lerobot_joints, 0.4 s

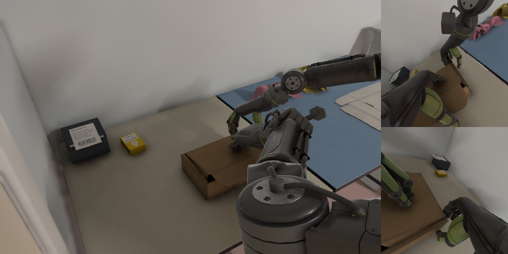R joints 65 26 -84 50 93 -30 -4, 657 -143 49, -2 25 -97, 93 36 7, 41, tips 15 19 124, 21 75 125, 4 75 125, -12 75 122, -28 77 110. L joints 71 17 -96 84 35 -51 71, 550 -43 90, 4 -14 -99, -95 31 -8, 96, tips 15 12 123, 21 -104 125, 4 -106 125, -12 -107 122, -28 -103 103. Torso joints 439. Base. Camera 273 494 616, 56 -59 -59, -74 -67 -3
{"right_j1.pos": 65.1, "right_j2.pos": 26.2, "right_j3.pos": -84.2, "right_j4.pos": 50.0, "right_j5.pos": 93.0, "right_j6.pos": -30.1, "right_j7.pos": -3.6, "right_grip.pos": 42, "right_thumb_x.pos": 14.6, "right_thumb_y.pos": 19.3, "right_thumb_z.pos": 124.0, "right_index_x.pos": 20.9, "right_index_y.pos": 74.8, "right_index_z.pos": 125.2, "right_middle_x.pos": 3.9, "right_middle_y.pos": 74.8, "right_middle_z.pos": 125.4, "right_ring_x.pos": -12.4, "right_ring_y.pos": 75.1, "right_ring_z.pos": 121.7, "right_little_x.pos": -27.7, "right_little_y.pos": 77.2, "right_little_z.pos": 109.6, "left_j1.pos": 71.1, "left_j2.pos": 16.8, "left_j3.pos": -95.8, "left_j4.pos": 84.4, "left_j5.pos": 35.5, "left_j6.pos": -50.8, "left_j7.pos": 71.4, "left_grip.pos": 100, "left_thumb_x.pos": 15.0, "left_thumb_y.pos": 12.3, "left_thumb_z.pos": 123.0, "left_index_x.pos": 21.1, "left_index_y.pos": -104.0, "left_index_z.pos": 124.8, "left_middle_x.pos": 4.4, "left_middle_y.pos": -105.8, "left_middle_z.pos": 125.5, "left_ring_x.pos": -12.5, "left_ring_y.pos": -106.8, "left_ring_z.pos": 121.7, "left_little_x.pos": -27.5, "left_little_y.pos": -103.1, "left_little_z.pos": 102.9, "t1.pos": 438.6, "forward.pos": 0.0, "left.pos": 0.0, "turn_left.pos": 0.0}

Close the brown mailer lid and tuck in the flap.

{"right_j1.pos": 65.1, "right_j2.pos": 26.2, "right_j3.pos": -84.2, "right_j4.pos": 50.0, "right_j5.pos": 93.0, "right_j6.pos": -30.2, "right_j7.pos": -3.7, "right_grip.pos": 42, "right_thumb_x.pos": 14.7, "right_thumb_y.pos": 19.2, "right_thumb_z.pos": 124.0, "right_index_x.pos": 20.8, "right_index_y.pos": 74.2, "right_index_z.pos": 125.2, "right_middle_x.pos": 3.9, "right_middle_y.pos": 74.9, "right_middle_z.pos": 125.4, "right_ring_x.pos": -12.4, "right_ring_y.pos": 75.2, "right_ring_z.pos": 121.7, "right_little_x.pos": -27.8, "right_little_y.pos": 77.4, "right_little_z.pos": 109.6, "left_j1.pos": 66.9, "left_j2.pos": 17.6, "left_j3.pos": -94.6, "left_j4.pos": 85.3, "left_j5.pos": 21.1, "left_j6.pos": -48.5, "left_j7.pos": 77.7, "left_grip.pos": 100, "left_thumb_x.pos": 15.0, "left_thumb_y.pos": 12.3, "left_thumb_z.pos": 123.2, "left_index_x.pos": 21.1, "left_index_y.pos": -105.3, "left_index_z.pos": 124.7, "left_middle_x.pos": 3.7, "left_middle_y.pos": -106.0, "left_middle_z.pos": 125.4, "left_ring_x.pos": -12.4, "left_ring_y.pos": -107.2, "left_ring_z.pos": 121.7, "left_little_x.pos": -27.9, "left_little_y.pos": -104.9, "left_little_z.pos": 101.7, "t1.pos": 438.5, "forward.pos": 0.0, "left.pos": 0.0, "turn_left.pos": 0.0}
